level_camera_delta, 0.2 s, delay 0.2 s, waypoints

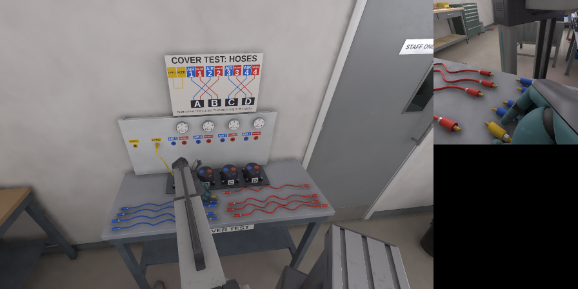R -34 824 695, 60 77 19, 23 7 -97, 8, tips 15 29 122, 15 67 123, 6 36 87, -8 31 78, -19 32 71. Base. Head -64 35. Camera 1696, 0 58 82, 100 0 0

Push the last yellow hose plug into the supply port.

R504510499500500500499t500499500i500499500m500500500r500500500l501500500 B500500500 E501500
